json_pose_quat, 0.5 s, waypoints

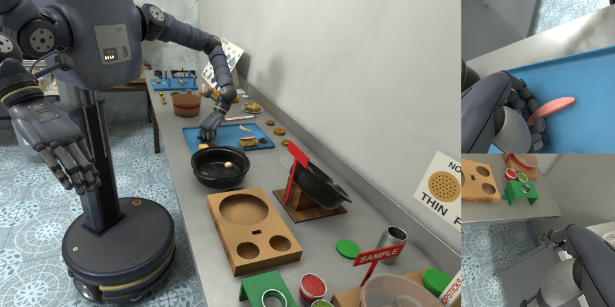R 455 -423 264, 0 0 -100, 100 0 0, 96, tips 15 -12 123, 21 106 124, 4 106 125, -13 107 122, -28 104 102. L 341 238 -1, 0 0 -100, 19 98 0, 2, tips 17 -34 106, 18 -58 107, 6 -43 72, -10 -40 64, -21 -39 57. Base. Camera 898 -672 582, -37 77 -51, 88 48 8
{"right": {"position": [0.455, -0.423, 0.264], "rotation": [0.000, -0.707, -0.707, 0.000], "gripper": 0.096, "thumb": [0.015, -0.012, 0.123], "index": [0.021, 0.106, 0.124], "middle": [0.004, 0.106, 0.125], "ring": [-0.013, 0.107, 0.122], "little": [-0.028, 0.104, 0.102]}, "left": {"position": [0.341, 0.238, -0.001], "rotation": [0.001, 0.094, 0.996, -0.001], "gripper": 0.002, "thumb": [0.017, -0.034, 0.106], "index": [0.018, -0.058, 0.107], "middle": [0.006, -0.043, 0.072], "ring": [-0.010, -0.040, 0.064], "little": [-0.021, -0.039, 0.057]}, "base": [0.000, 0.000, 0.000]}

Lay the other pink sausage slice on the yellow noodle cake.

{"left": {"position": [0.349, 0.242, 0.021], "rotation": [0.002, 0.085, 0.996, 0.001], "gripper": 0.000, "thumb": [0.017, -0.035, 0.105], "index": [0.018, -0.055, 0.106], "middle": [0.006, -0.044, 0.067], "ring": [-0.010, -0.041, 0.060], "little": [-0.021, -0.040, 0.054]}}
